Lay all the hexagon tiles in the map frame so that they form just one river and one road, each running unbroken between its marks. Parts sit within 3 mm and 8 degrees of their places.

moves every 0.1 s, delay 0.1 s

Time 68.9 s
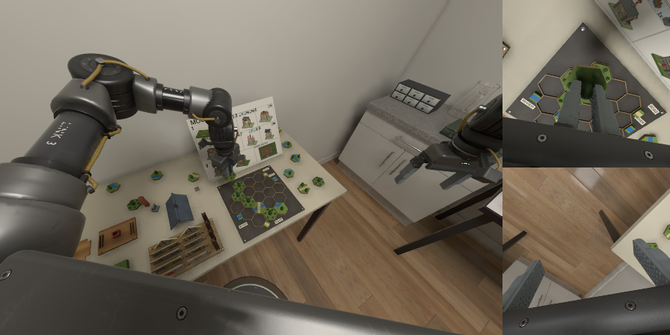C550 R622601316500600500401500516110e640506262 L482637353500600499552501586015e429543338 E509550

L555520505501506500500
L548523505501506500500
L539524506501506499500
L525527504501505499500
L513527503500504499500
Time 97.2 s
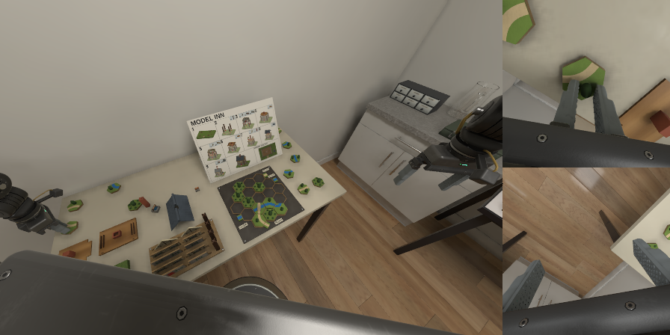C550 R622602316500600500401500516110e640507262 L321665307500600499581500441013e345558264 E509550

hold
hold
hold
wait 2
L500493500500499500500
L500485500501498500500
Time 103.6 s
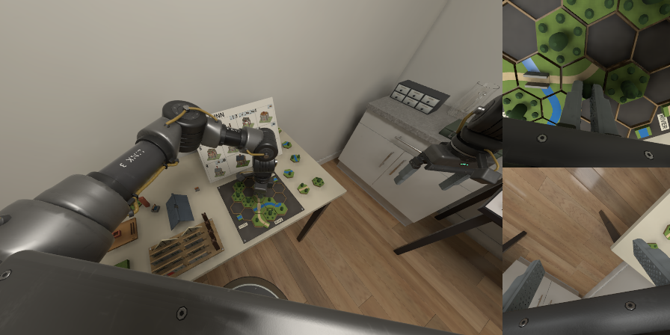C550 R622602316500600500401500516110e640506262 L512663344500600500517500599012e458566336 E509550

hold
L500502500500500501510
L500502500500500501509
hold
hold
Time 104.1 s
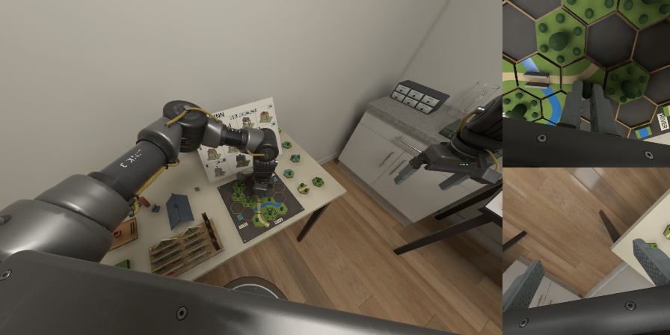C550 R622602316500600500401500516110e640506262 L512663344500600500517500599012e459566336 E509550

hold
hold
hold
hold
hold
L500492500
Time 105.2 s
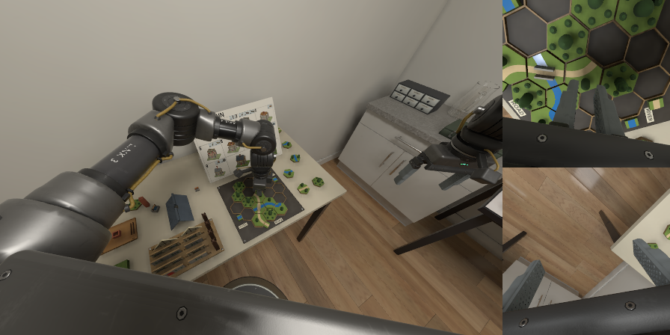C550 R622602316500600500401500516110e640506262 L509654344501600501509499600021e455561337 E509550

L453476503499484498500
L446479503500484498500e442479503
L442483503500484499500e441479499
L441484503500484499500e442481494
L442487503500484499500e439487491
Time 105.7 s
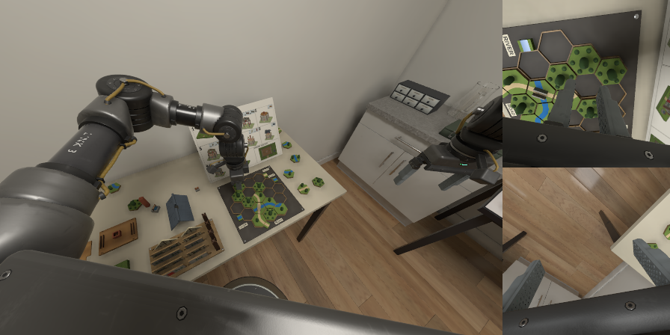C550 R622602316500600500401500516110e640507262 L486644345504600501483500598028e431552338 E509550

L441489503500484499500e438492487
L440492503500484499500e440493483
L440493503500484499500
L439496503500484499500
L439497504501484499500
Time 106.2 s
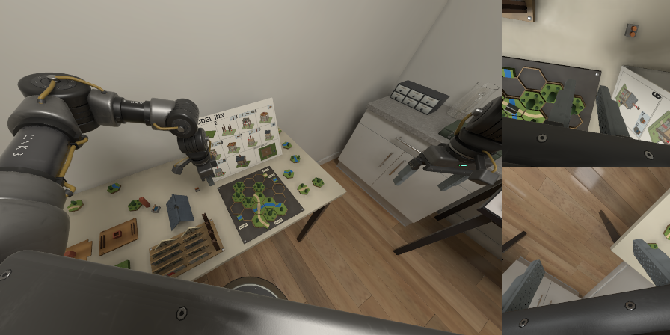C550 R622603316500600500401500516110e640507262 L457640347506600503457500590028e402548332 E509550

L439499504501484499500
L440500503501484499500
L440500503501484499500
L439500503501483499500e457499464
L439500504501484499500
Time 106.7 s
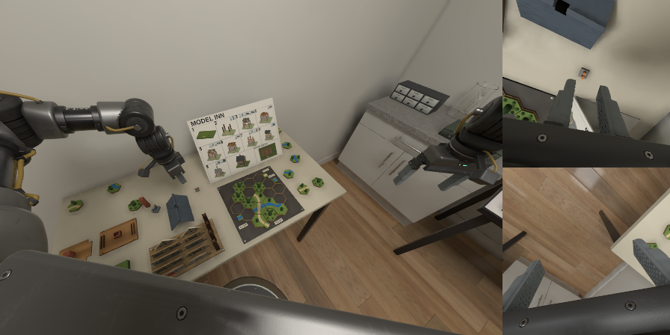C550 R622602316500600500401500516110e640507262 L428639349507600506434500576028e377549317 E509550

L440500504501484499500
L440500504501484499500
L439500504502484499500
L439502504502484499500
L439504503502483500500
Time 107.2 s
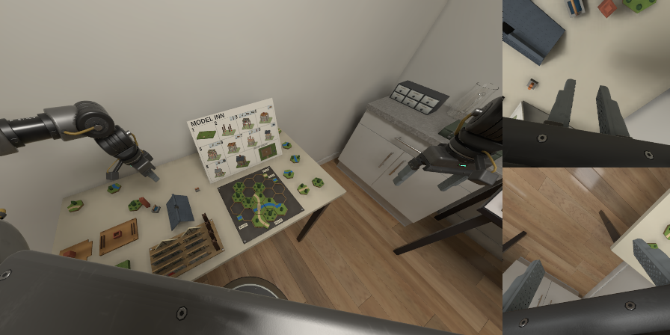C550 R622603316500600500401500516110e640507262 L399640350507599510417500556028e361551300 E509550

L440506503501483500500
L440508503501484500500
L440511504502484500500
L441513504502484500500
L443514504502484500500
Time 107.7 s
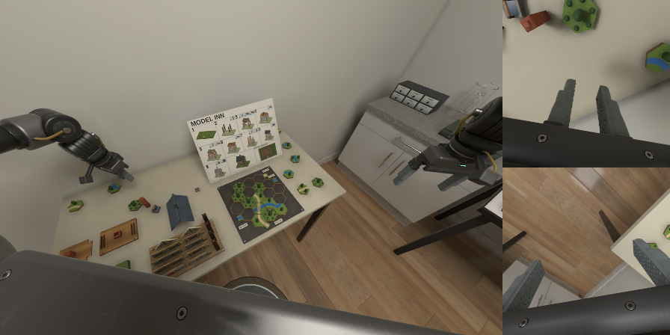C550 R622603316500600500401500516110e640507262 L370644352505599514405500531028e354553288 E509550

L446515504502484500500
L452515503502484500500
L458514502502484500500
L465512502501484501500
L472511502501484501500
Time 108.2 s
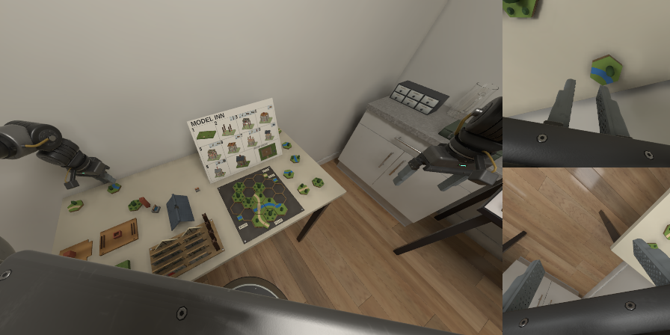C550 R622603316500600500401500516110e640507262 L346651353502599517400501505028e353557286 E509550

L480509502500486501500
L487508501500490500500
L494505500500495500500
L498502499
hold
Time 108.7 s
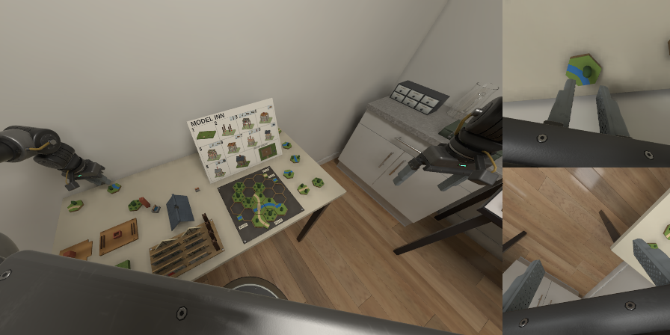C550 R622603316500600500401500516110e640507262 L339655354498599517401500488028e354559288 E509550

hold
hold
L500511501e503501504
L500522501
L500529501
L500527500500499500473
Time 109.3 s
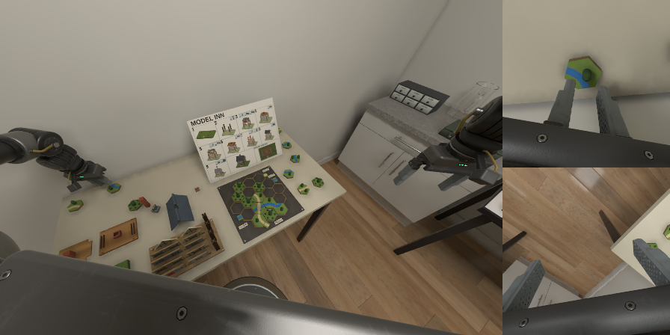C550 R622602316500600500401500516110e640507262 L339657354498599517401500488028e355559290 E509550

L500518500
L500508500
hold
L500500499
hold
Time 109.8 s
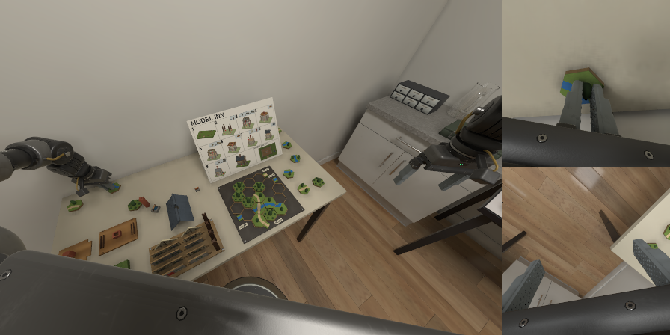C550 R622602316500600500401500516110e640507262 L339665354498599517401500487012e357563292 E509550

hold
hold
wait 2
L500493500500501501500
L500484500500502501500
L502474500500506500500
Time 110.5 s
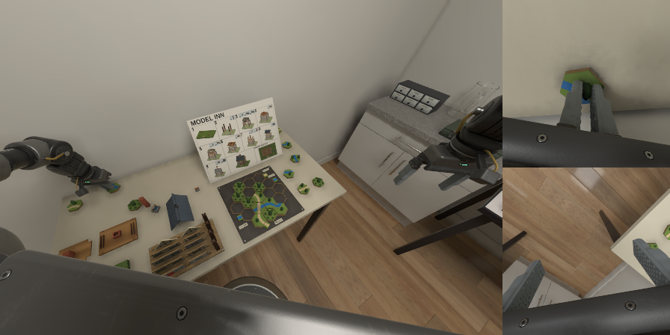C550 R622602316500600500401500516110e640507262 L339664354497598517401500487011e357563292 E509550

L505467500500510499500
L510460500500512500500
L516455500500513500500
L525453499500513500500
L534455499500514500500
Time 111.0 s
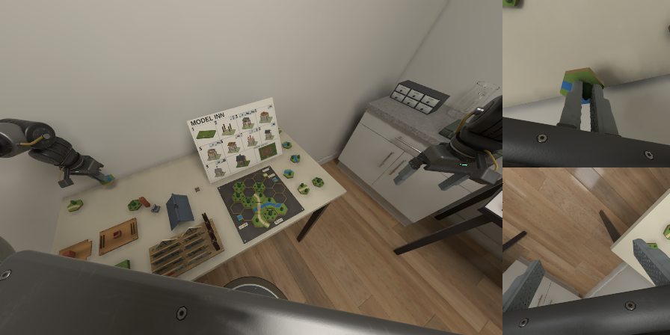C550 R622602316500600500401500516110e640507262 L343646354500598518400499504011e353556286 E509550

L546468499499514500500e499487495
L555483500499514500500
L561495500499513499500
L563500500500513499500
L563500500500514499500
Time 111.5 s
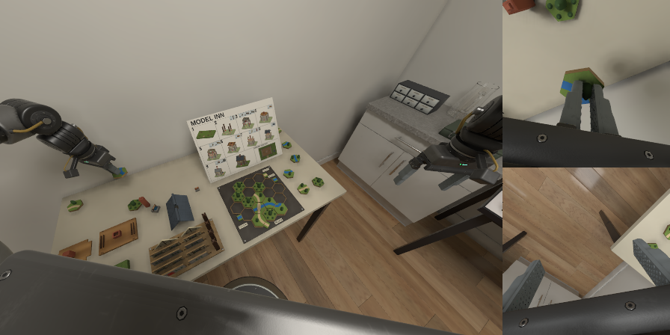C550 R622602316500600500401500516110e640507262 L367635354504598517404499526011e352551284 E509550

L563500500500514499500
L563500500499514499500e515494525
L562500501499513500500
L563499502500513500500
L562500502500513500500
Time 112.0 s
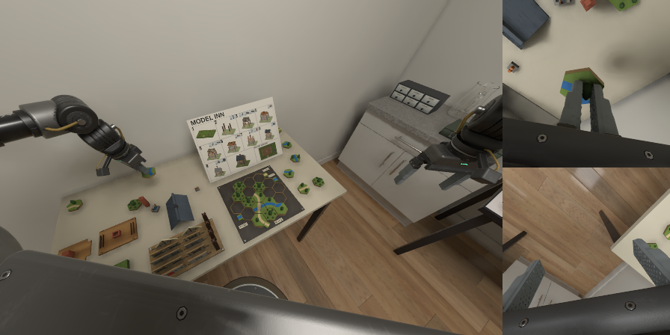C550 R622601316500600500401500516110e640506262 L397634354508599515412499547011e358549295 E509550

L562500501500514499500
L561500502500514499500
L561500502500513499500
L562500503500513500500e537496536
L562500503500513500500e539495535
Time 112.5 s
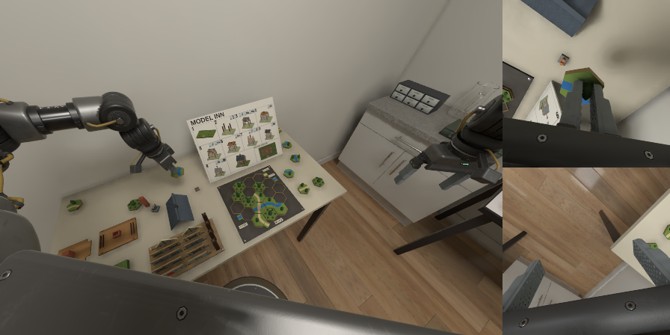C550 R622601316500600500401500516110e640506262 L426635355511598513425500566011e370548310 E509550

L561499504500513500500
L561500504500513500500
L562500504500514500500
L561501504500514499500
L561502504500513499500e552498524
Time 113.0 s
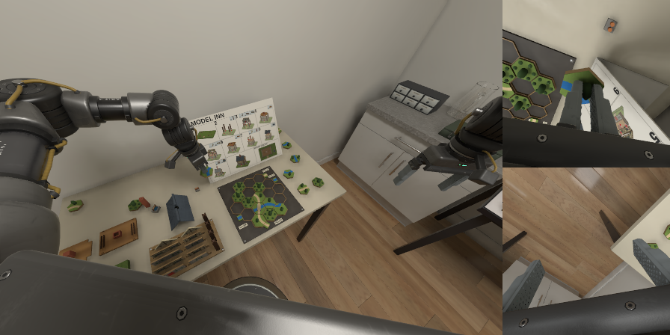C550 R622602316500600500401500516110e640507262 L456636357513599510441500581011e391549326 E509550

L561504504500513500500e553500521
L561506505500513500500e555502519
L561509506500514500500e555508516
L560509507501513499500e557506511
Re500501500 L559514505501513500500
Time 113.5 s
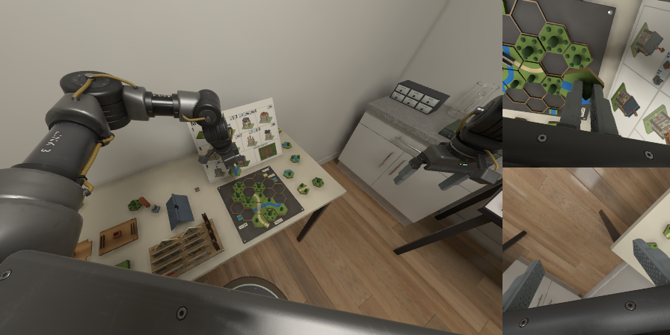C550 R622602316500600500401500516110e640507262 L485638360516599506460500592011e417549336 E509550

L558515506501513500500
L556515506500514500500
L552521505500513499500
L545522505500513499500
L536524505501513499500
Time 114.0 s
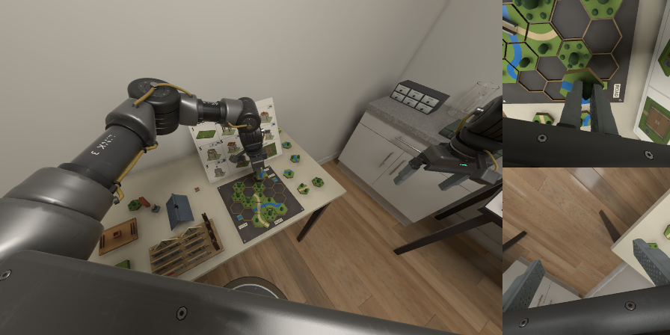C550 R622602316500600500401500516110e640507262 L512646362517599503481500598011e445554338 E509550

L523526503501510500500
L512525502501507500500
L504522501
L501516500
L500509499
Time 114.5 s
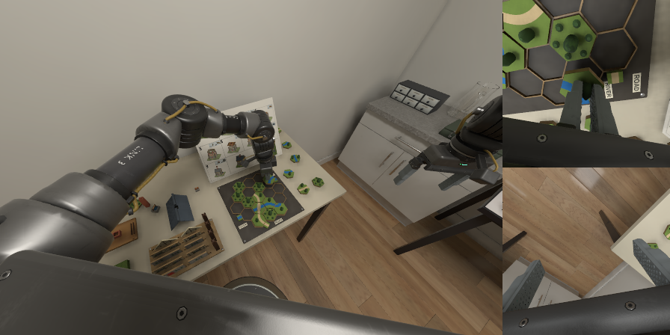C550 R622602316500600500401500516110e640506262 L521658364517598501494500600011e459562336 E509550

hold
L499500500
hold
hold
L499503500
L499507500
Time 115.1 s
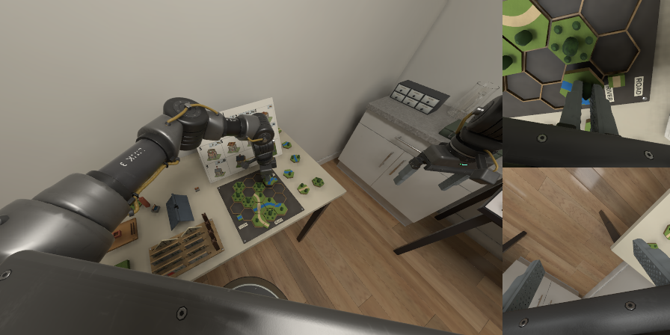C550 R622602316500600500401500516110e640507262 L521659364517598501494500600011e460564335 E509550

L500510500
L500509500
L500508500
L500507500
hold
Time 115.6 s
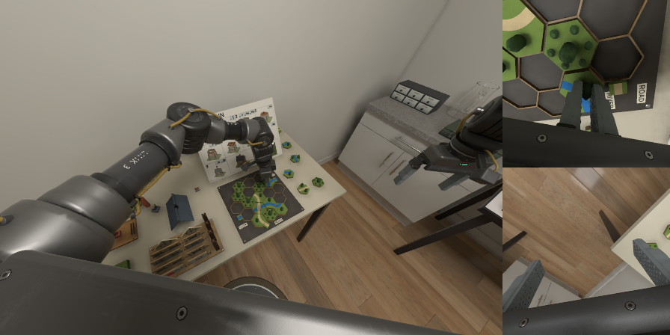C550 R622602316500600500401500516110e640507262 L520663364517598501494500600011e461567335 E509550

L500502500
hold
hold
L500501500500500500510
L500501500500500500509
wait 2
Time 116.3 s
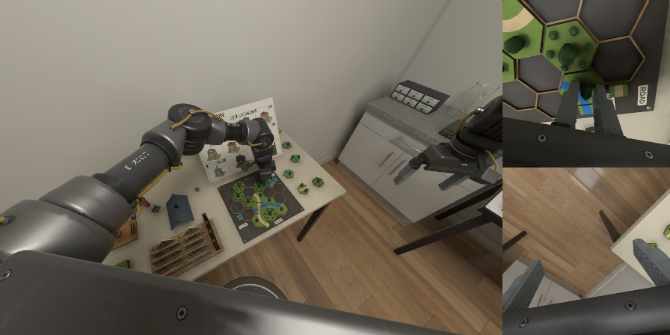C550 R622602316500600500401500516110e640507262 L520664364517599501494500600022e461568335 E509550

hold
hold
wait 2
L500492500
L499484500
L499473500500501500500
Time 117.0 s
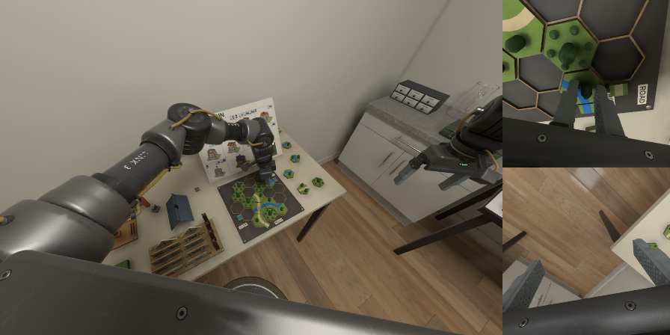C550 R622602316500600500401500516110e640506262 L521662363517598501494500600020e461567335 E509550

L496468500500501501510
L492460499500501502500e491468505
L484457496499501502500
L470460494499501502500
L456469491499501502500
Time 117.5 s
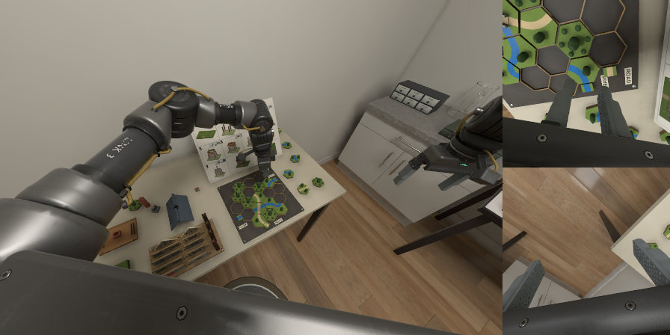C550 R622602316500600500401500516110e639507262 L516645363515599501496500600030e456555337 E509550

L445483489500501502500
L440493488500501502500
L438499487499501502500e443492498
L440500487499501502500
L439501487499501502500
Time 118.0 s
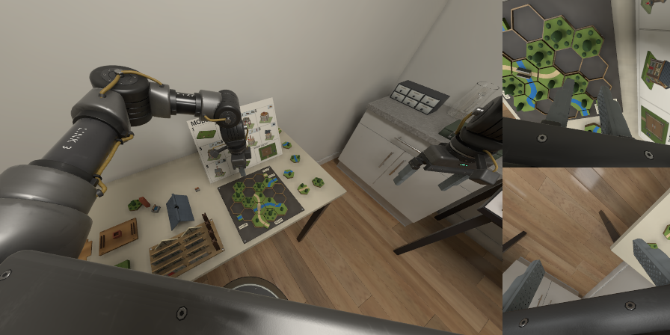C550 R622602316500600500401500516110e640507262 L490639358512599501497499600030e431548338 E509550

L439501487499502502500
L438500487
L439500488500501502500e449495483
L439500488500501502500e450495480
L440500488500501502500e451495477
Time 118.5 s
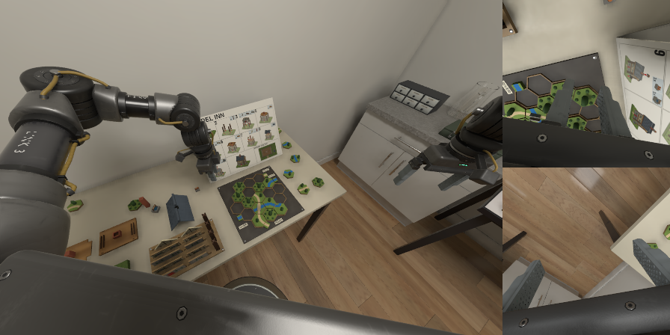C550 R622602316500600500401500516110e640507262 L461639352510600501499499600030e405546332 E509550

L439500487499501502500e451497474
L440500487499501502500e453498472
L440500488500501502500e456499470
L439500488500501502500
L439500488500501502500
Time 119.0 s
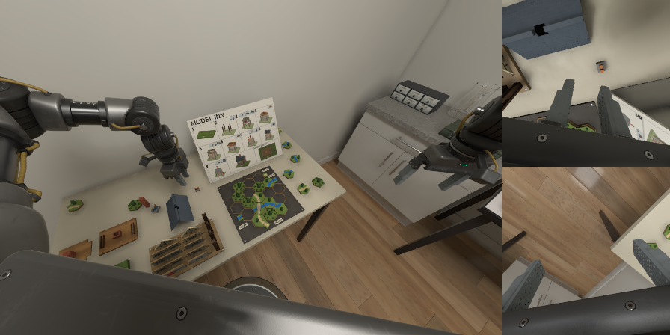C550 R622602316500600500401500516110e640507262 L432639346507600500501500600030e382544320 E509550

L440500487500501502500
L440500487500501502500
L439500487500501503500
L439500488e470502461
L440501488500501502500e474502462
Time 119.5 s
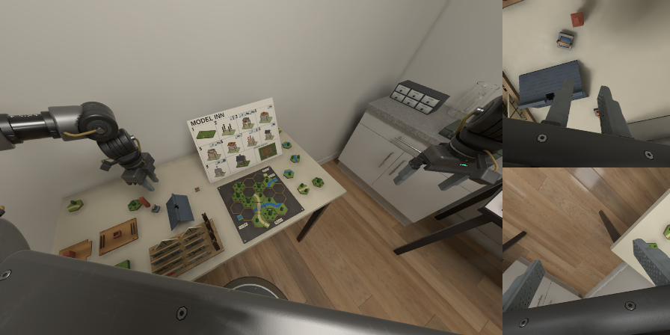C550 R622602316500600500401500516110e640507262 L403639340504600500503500600030e363546302 E509550

L442502489500501502500
L445507489500501502500
L455515491500501503500
L466523493
L481528496500501502500
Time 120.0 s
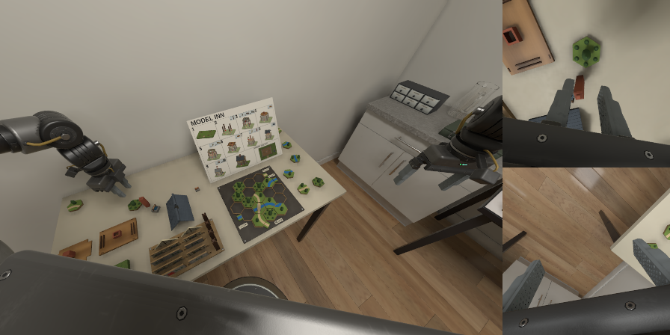C550 R622602316500600500401500516110e640507262 L378643335501600500505500600030e353549286 E509550

L492527499
L499522500
L500516500
hold
L500503499
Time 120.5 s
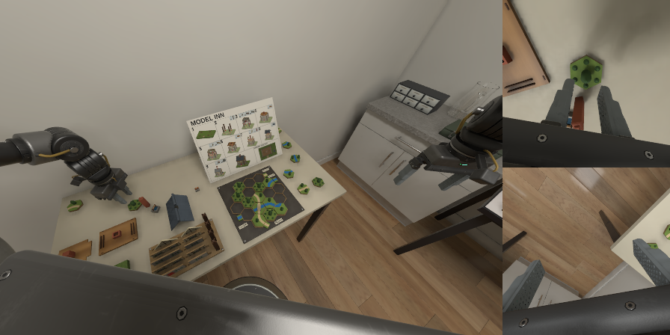C550 R622602316500600500401500516110e640507262 L374654334500600500505500600030e353552286 E509550

hold
hold
L501510501
L501519501e504510505
L501525501e504513506
L500523501500500500470e503514504
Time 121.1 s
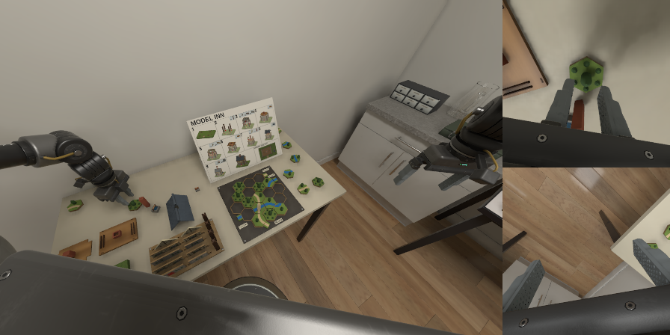C550 R622602316500600500401500516110e640507262 L374657334500600500505500600030e353554288 E509550

L500516500e503508505
L500508500
hold
hold
hold
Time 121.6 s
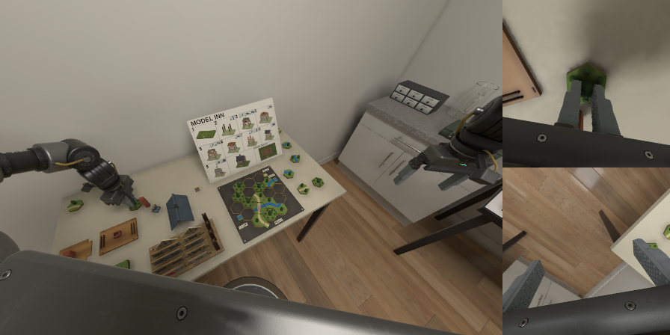C550 R622602316500600500401500516110e640507262 L374664335500600500505500600014e355558290 E509550

hold
hold
hold
L500494500
L500485500
L500474500
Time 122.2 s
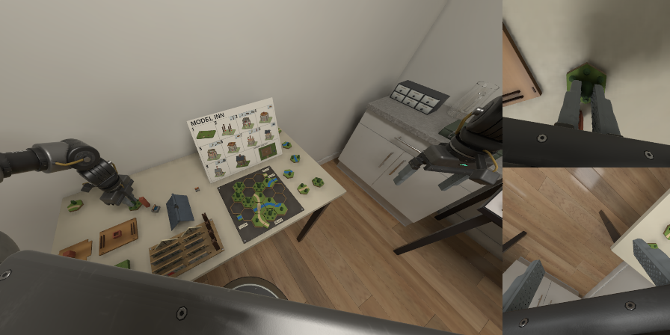C550 R622602316500600500401500516110e640507262 L374663334500600500505500600014e354558289 E509550

L500466499
L501458499
L501452500
L503446500500503500500
L509444500499507500500
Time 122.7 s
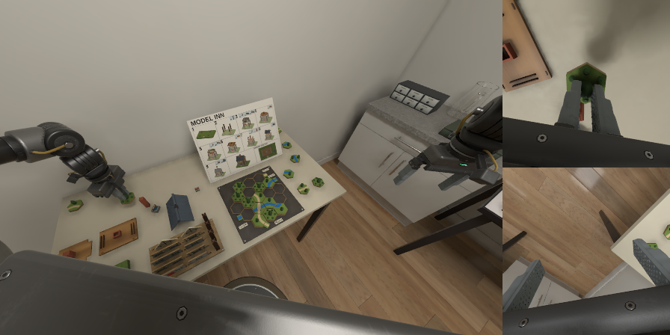C550 R622602316500600500401500516110e640507262 L374646334500600501505499600014e352553284 E509550

L526455499499511500500e504482506
L544469499499514500500e509478518
L557485498499516500500e516476528
L562494498499516500500
L562499498499516500500
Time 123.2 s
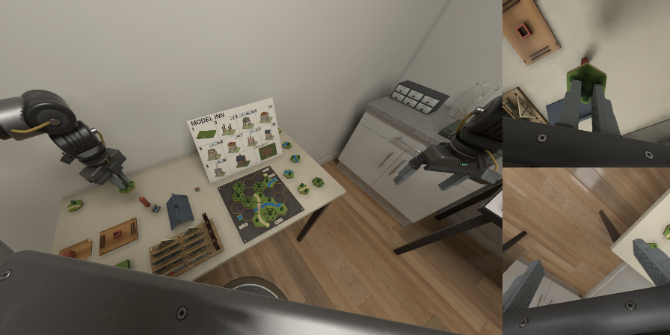C550 R622602316500600500401500516110e640506262 L389628334500600500523500597014e354544288 E509550

L563500498500516499500
L563501497500516499500
L564501497500516499500
L564500497500516499500
L563500498500516499500e548490542
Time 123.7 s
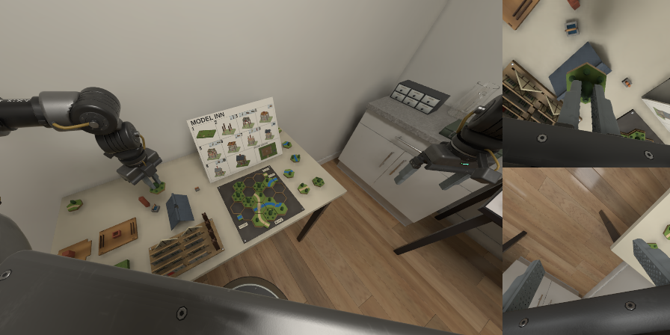C550 R622601316500600500401500516110e640506262 L418627333500600500548500588014e368538307 E509550

L562500498499516499500
L562500498500516500500
L562500497500516500500
L562500497500517500500
L562499498500516499500e559496525
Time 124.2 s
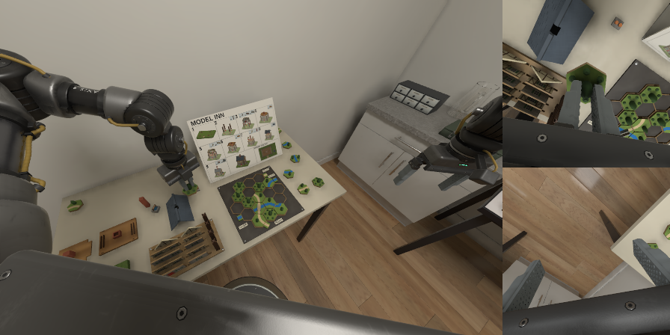C550 R622602316500600500401500516110e640507262 L448628332499600500569500572014e393536326 E509550

L561501498500516499500e560496521
L560507498500516499500
L556516497500516500500
L545531498500516500500
L532542499500516499500
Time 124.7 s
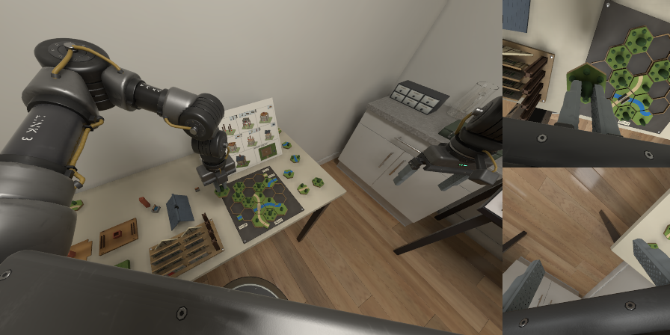C550 R622602316500600500401500516110e640507262 L477631331500600500586500551014e422537336 E509550

L517547500500515499500
L508545500501514499500
L502538500501509500500
L500531499
L500523500
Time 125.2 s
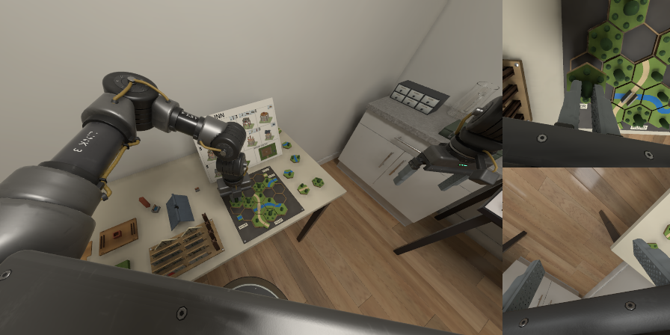C550 R622602316500600500401500516110e640507262 L487651330500600500595500530014e434552339 E509550

L500516500
L499509500
hold
hold
hold
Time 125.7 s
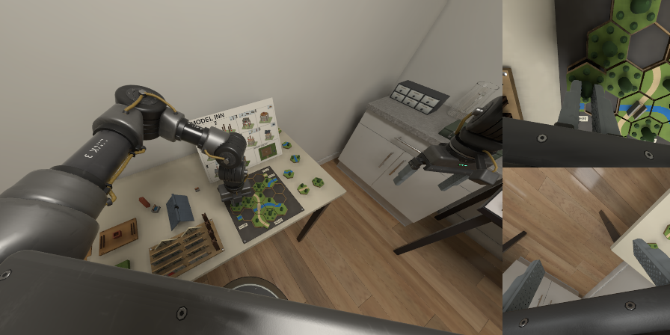C550 R622602316500600500401500516110e640507262 L486658330500600500596500529014e435558338 E509550

L501503499
L501506499
L501509499
L500509500
L500508500
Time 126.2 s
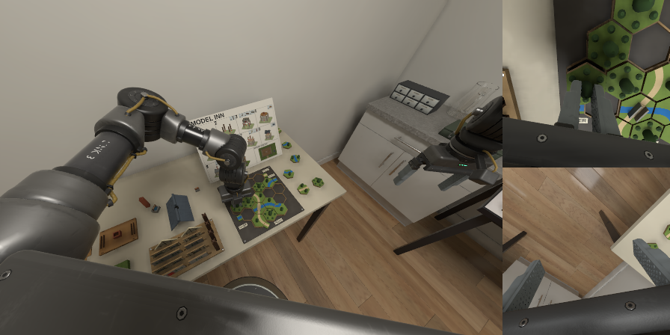C550 R622602316500600500401500516110e640507262 L487660330500600500596500530014e435560338 E509550

L500507500500500499500
hold
L500504499
hold
hold
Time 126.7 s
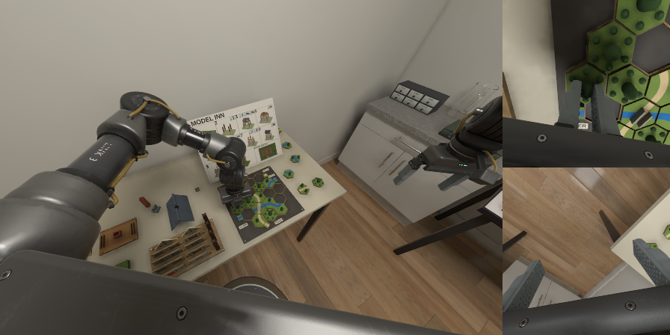C550 R622602316500600500401500516110e640507262 L487662330500600500596500530014e435562338 E509550

hold
L500501500500500500510
L500501500500500500509
hold
hold
hold
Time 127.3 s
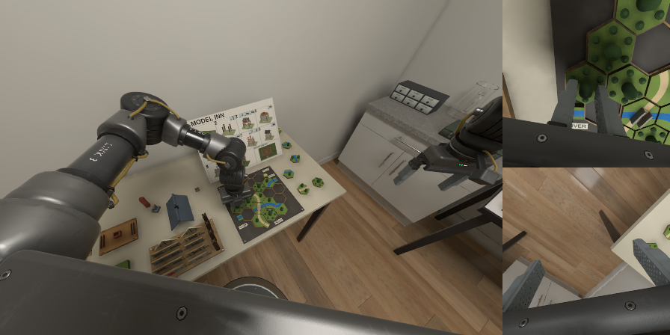C550 R622602316500600500401500516110e640507262 L487663330500600500596500530023e435562338 E509550

hold
L500493499
L500486500
L500479500
L500474500
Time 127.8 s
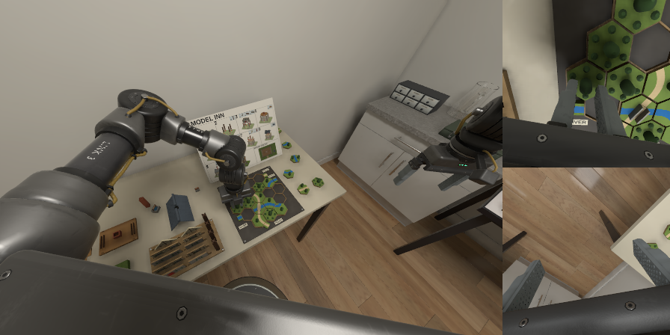C550 R622602316500600500401500516110e640507262 L487660330500600500596500530023e435560338 E509550

L499467500
L496463499
L491463498
L485467496
L480478495
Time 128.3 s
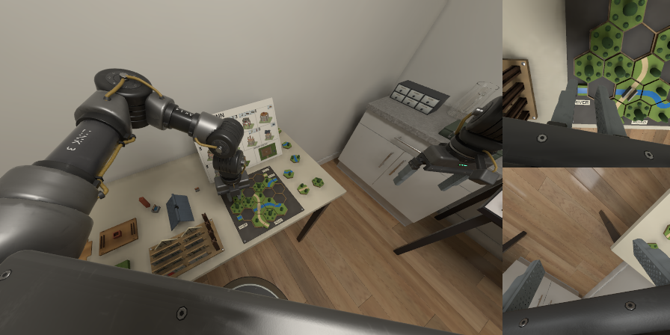C550 R622602316500600500401500516110e640507262 L484644330500600500596499530023e431549338 E509550

L477489494
L478497494
L482499495
L489500498
hold
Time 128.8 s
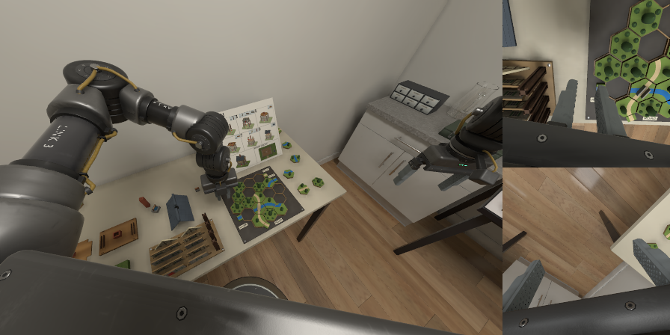C550 R622602316500600500401500516110e640507262 L475639327500600500596500530023e422545337 E509550

hold
hold
B504500503
B515500513
B530501528
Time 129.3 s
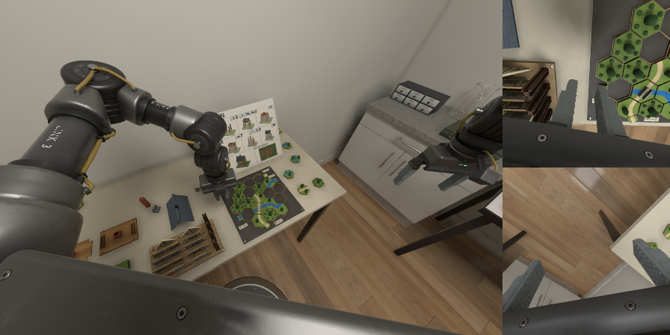C550 R622602316500600500401500516110e640507262 L474639328500600500596500530023e421545337 E509550

R499502506 L499502504 B543502541
B553502549
R498501506 L498503504 B558503552
B557503553
B550502547
